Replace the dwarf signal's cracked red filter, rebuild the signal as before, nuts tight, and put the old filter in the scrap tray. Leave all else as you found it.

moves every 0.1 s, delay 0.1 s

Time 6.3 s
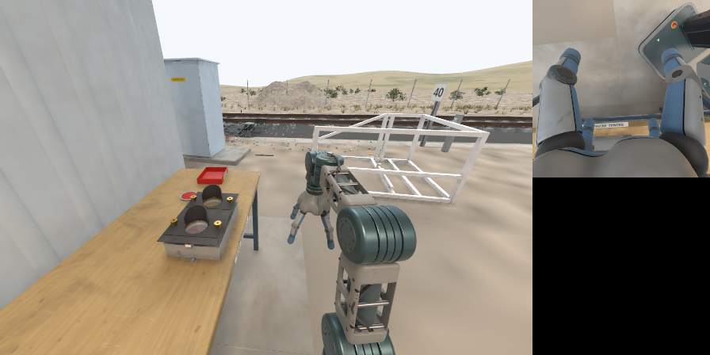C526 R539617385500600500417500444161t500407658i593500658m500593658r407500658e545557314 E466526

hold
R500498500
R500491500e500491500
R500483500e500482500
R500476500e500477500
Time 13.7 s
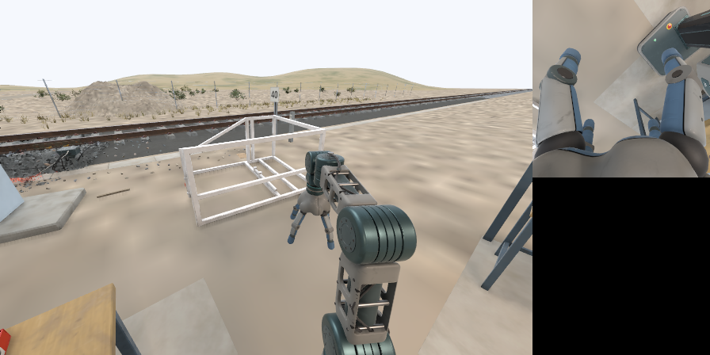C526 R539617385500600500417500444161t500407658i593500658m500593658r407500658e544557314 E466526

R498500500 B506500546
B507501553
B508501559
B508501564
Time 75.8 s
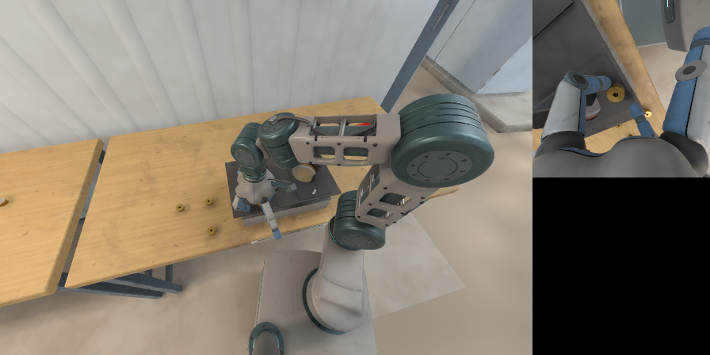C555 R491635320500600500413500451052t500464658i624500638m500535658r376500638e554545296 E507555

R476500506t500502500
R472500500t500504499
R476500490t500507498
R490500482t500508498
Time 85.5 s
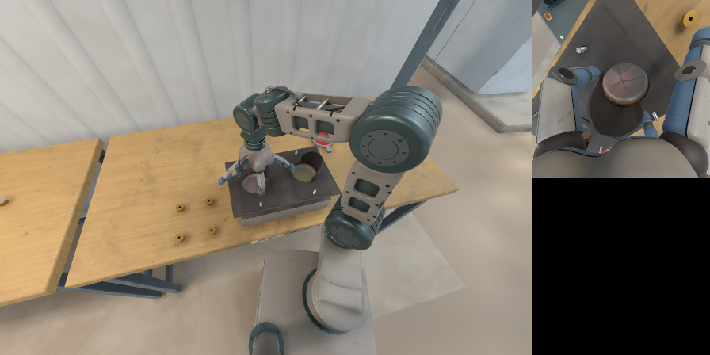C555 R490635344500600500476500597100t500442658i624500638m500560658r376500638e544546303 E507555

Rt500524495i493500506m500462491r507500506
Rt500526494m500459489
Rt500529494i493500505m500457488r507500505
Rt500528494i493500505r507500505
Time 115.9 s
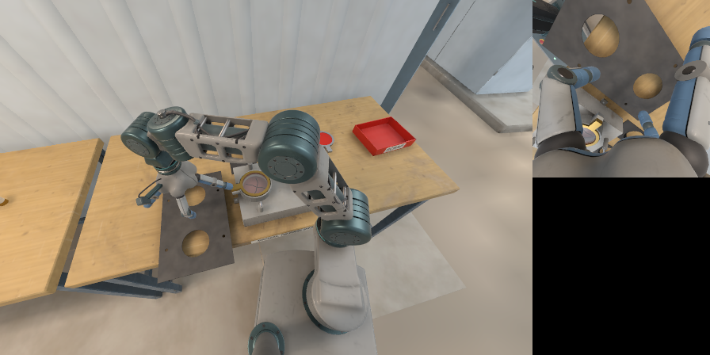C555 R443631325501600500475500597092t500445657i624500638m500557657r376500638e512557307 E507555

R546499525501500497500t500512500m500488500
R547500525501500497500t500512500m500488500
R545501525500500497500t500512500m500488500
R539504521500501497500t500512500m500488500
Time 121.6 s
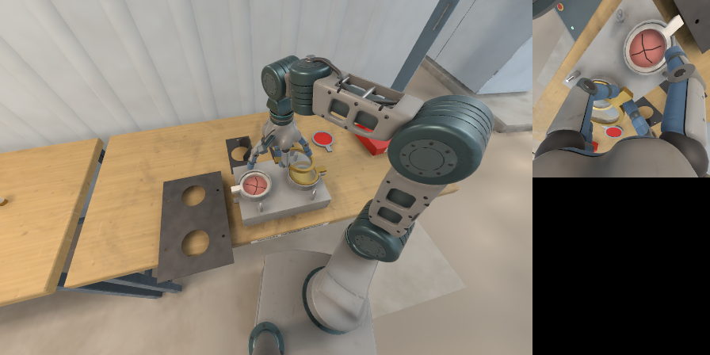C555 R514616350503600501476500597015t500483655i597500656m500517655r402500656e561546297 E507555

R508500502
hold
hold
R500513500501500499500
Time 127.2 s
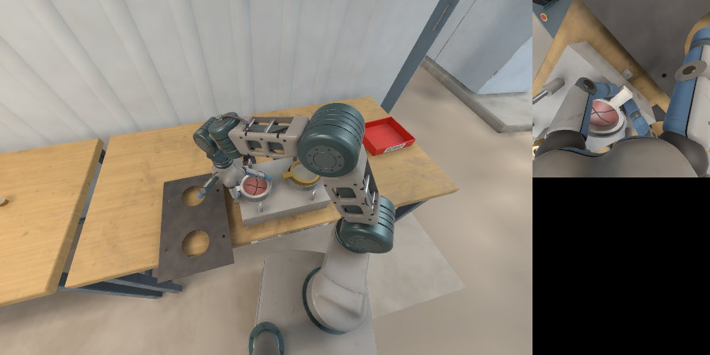C555 R471646340509600502476500597018t500481656i623500639m500518656r377500639e526557309 E507555

Ri493500506m500474484r507500506
Rt500517491i493500506m500474484r507500505
Ri493500505r507500505
Ri494500504r507500505
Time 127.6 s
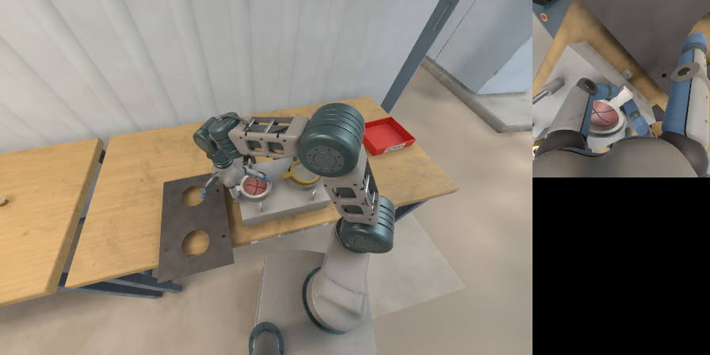C555 R471646340509600502476500597016t500483656i616500645m500518656r384500645e526557309 E507555

R500499500i495500503r507500505
R500495500i493500504r507500505
R500490500i493500504r506500504
R500485500i493500504r503500502
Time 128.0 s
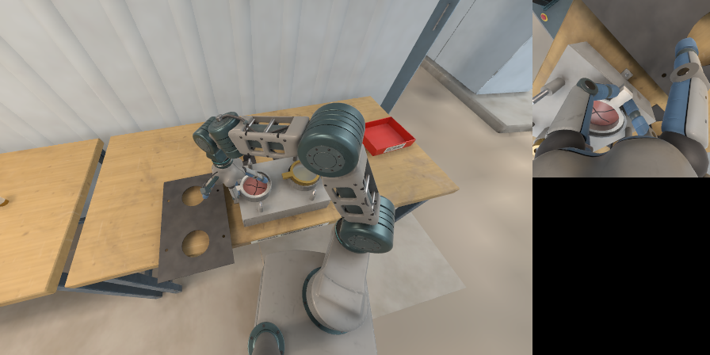C555 R471646339509600502475500597016t500483656i609500650m500518656r392500651e526557309 E507555

R500482500i493500504
R500480500
R500480500i495500502r499500499
R500480500
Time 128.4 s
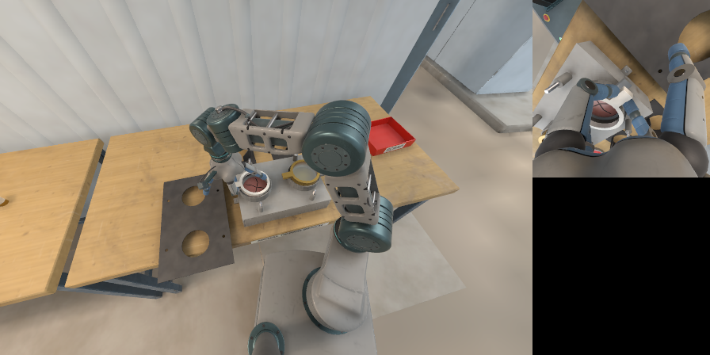C555 R471637340508600502476500597016t500483656i600500655m500518656r395500653e528554308 E507555

R500481500
R500489500r503500501
hold
R500500500r505500502
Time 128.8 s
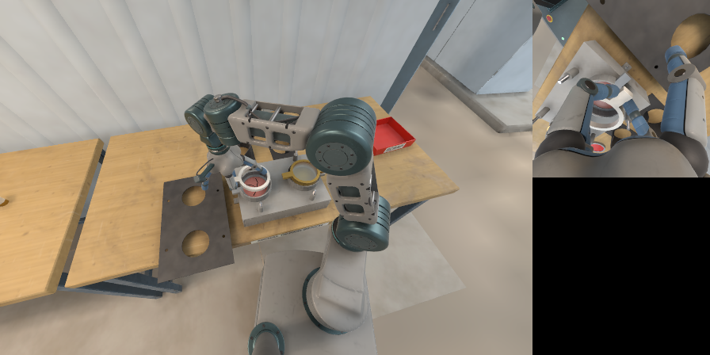C555 R471631340509600502475500597016t500483656i598500655m500518656r396500653e528553307 E507555

Rr505500503
R503498500
R516493504
R530488508
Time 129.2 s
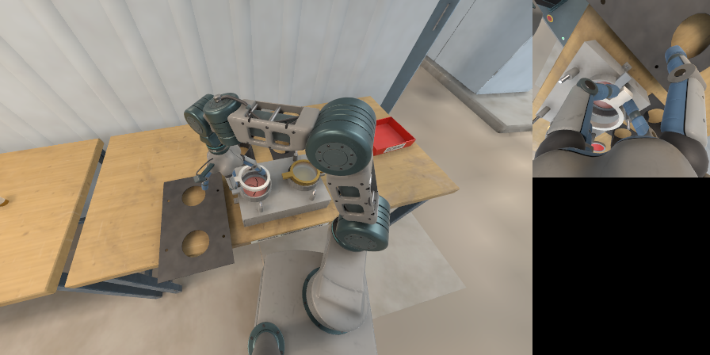C555 R472631340509600502475500597016t500483656i598500655m500518656r401500655e531552307 E507555

R541489510
R545494510
R546497511
R546499511
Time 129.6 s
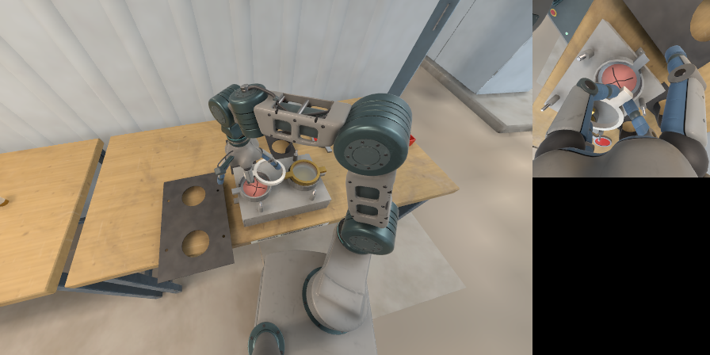C555 R486627343508600502476500597016t500483656i598500655m500518656r402500656e541550304 E507555

R546500511
R546500511
R543502510
R537505509
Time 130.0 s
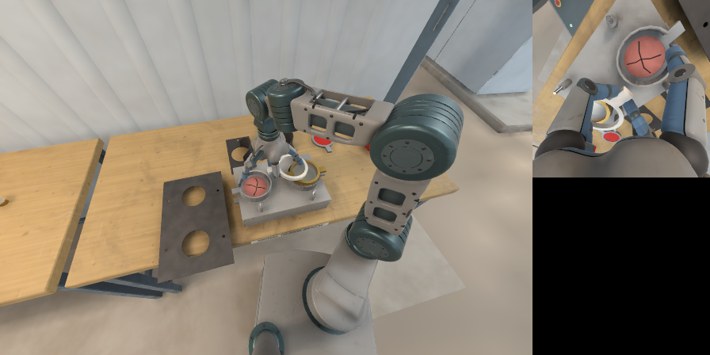C555 R508627349508600502475500597016t500483656i598500655m500518656r402500656e556547299 E507555

R523511506
R510517503
R503517501
R501514500
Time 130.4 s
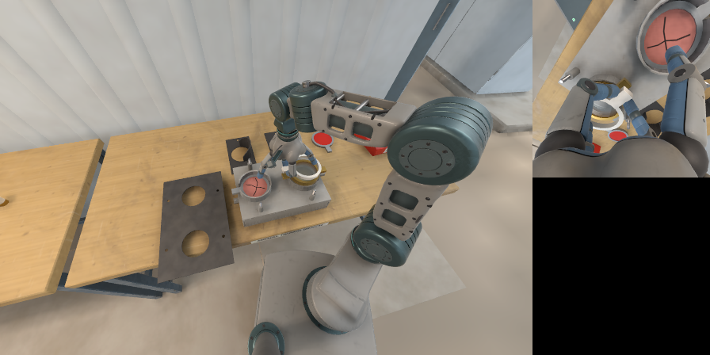C555 R517633351509600502475500597016t500483656i598500655m500518656r402500656e558547299 E507555

R500510499
R499508500
R500505500
R500502500t500512494m500480489r499500499
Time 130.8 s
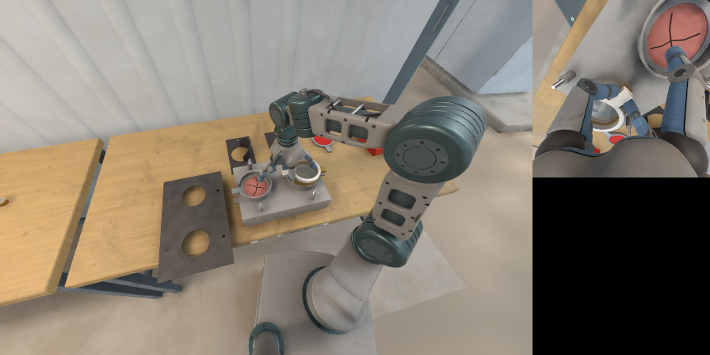C555 R517637351509600502475500597016t500483656i598500655m500518656r402500656e557548300 E507555

Rt500504498m500493497r499500500
Rt500499500m500501500r500500501
Rt500497500m500503500r501500500
R500499500t500495500m500505500r501500500
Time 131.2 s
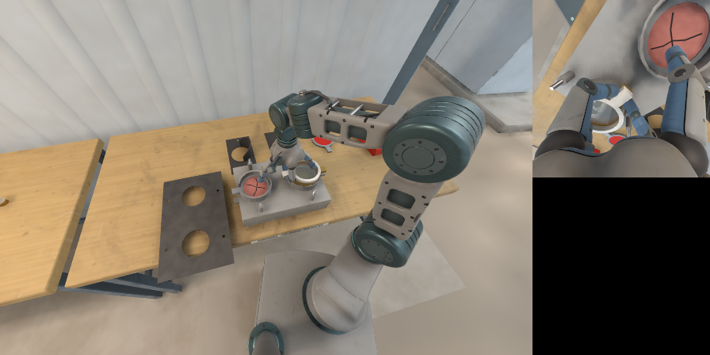C555 R517637351509600502476500597019t500481656i598500655m500519657r401500656e557548300 E507555

Rt500491500i512500493m500509500r494500497
Rt500492501i515500492r486500491
Ri519500488m500506501r479500485
Ri515500490
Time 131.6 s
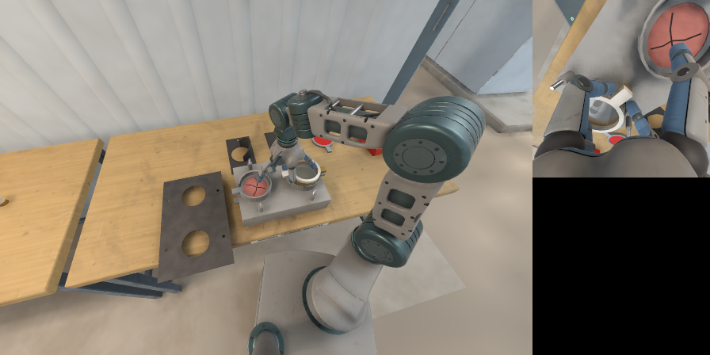C555 R517637351509600502476500597036t500472656i609500650m500527657r393500652e557548300 E507555

Rt500499501i511500491
Ri508500494r494500495
Rr495500496
hold
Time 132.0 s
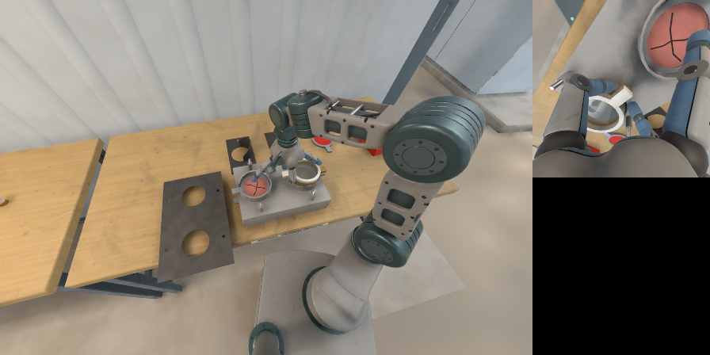C555 R517637351509600502476500597039t500471657i622500640m500529657r379500641e557548300 E507555

R500498500i501500499
R497486499
R492475498r499500499
R478480494
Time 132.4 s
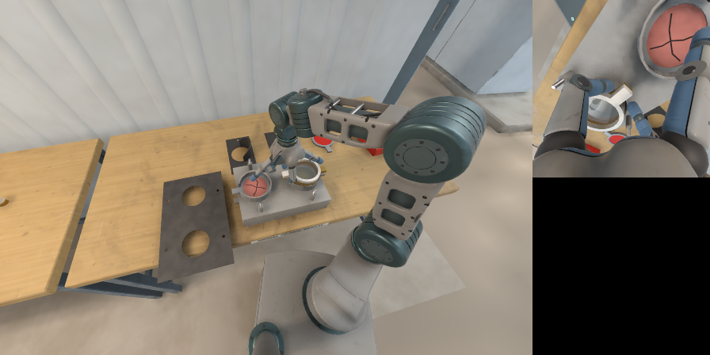C555 R516633351509600502476500597039t500471658i624500638m500529657r377500639e558547299 E507555

R463491491
R453501489
R451505488500500499500
R451507488
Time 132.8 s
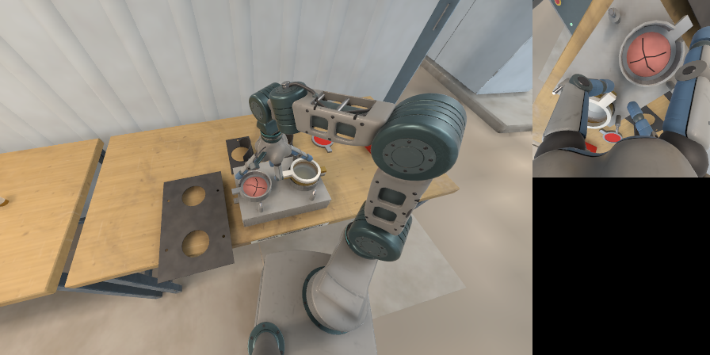C555 R500630347509600502476500597039t500471658i624500638m500529657r376500638e547548303 E507555

R450508488
R449508488e465511509
R451508488501500500500e464513507
R461512490
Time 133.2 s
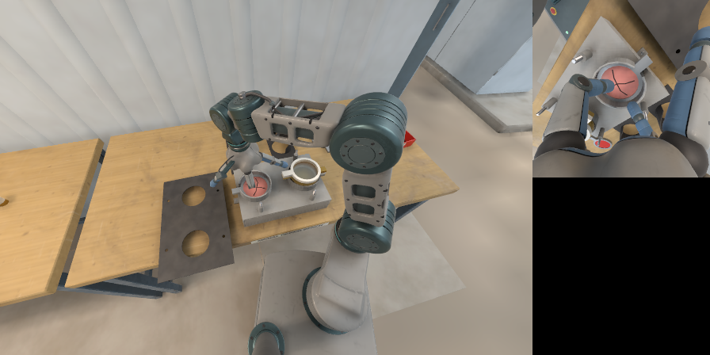C555 R479633342510599502476500597039t500471658i624500638m500529657r376500638e532552307 E507555

R473516493
R486520497
R495523499
R499523500
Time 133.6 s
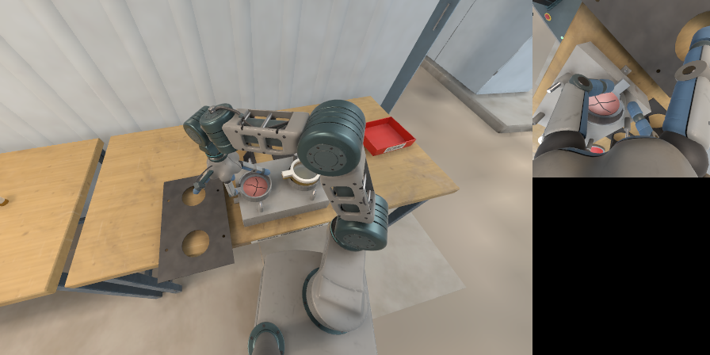C555 R469640339511599503476499597039t500471658i624500638m500529657r376500638e524556308 E507555

R500521500
R500516500
R500510500
hold
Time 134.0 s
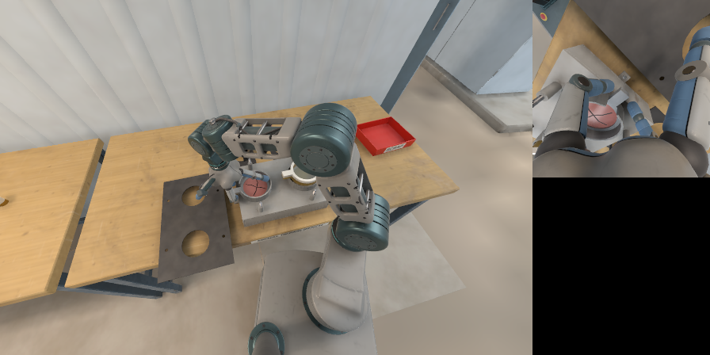C555 R468648339510599503476499597039t500471658i624500638m500529657r376500638e523557309 E507555

R500501500
hold
Rt500512500m500489500
hold
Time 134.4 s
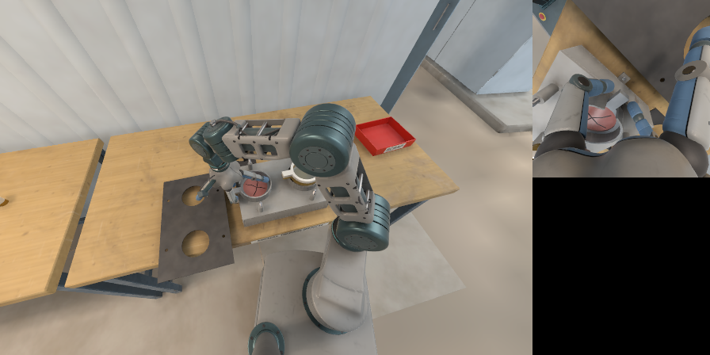C555 R468649339510599503476499597036t500473658i624500638m500527657r376500638e523557309 E507555

Rt500511500m500489500
Rt500509495i499500501m500486493r501500501
Rt500520488i496500503m500470481r504500504
Rt500526482i493500506m500461471r507500506
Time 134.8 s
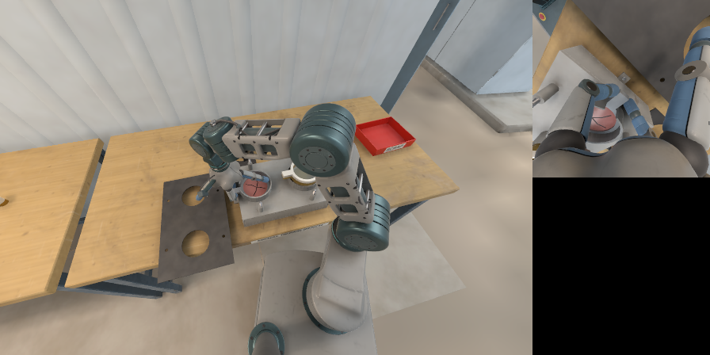C555 R468649339510599503476499597016t500483656i623500639m500518657r377500639e523557309 E507555

Rt500528481i493500506m500459468r507500506
Rt500531477i493500505m500454460r507500506
Rt500532477i493500505m500453458r507500505
Ri493500505r507500505
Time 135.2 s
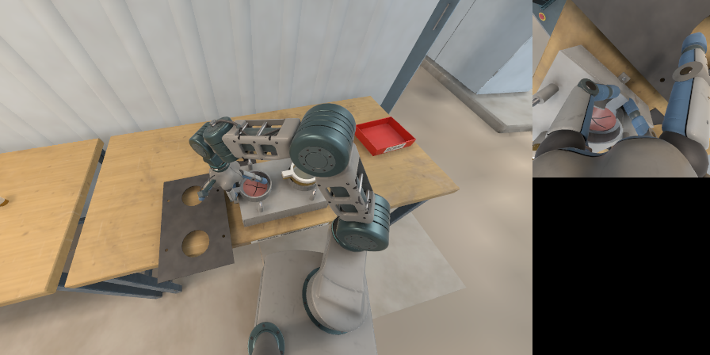C555 R468649339510599503476499597015t500484655i614500646m500518656r385500646e523557309 E507555

Ri493500505m500453457r506500504
R501497500i493500505r507500505
R501493500i493500504r507500504
R501490500i494500503r505500503
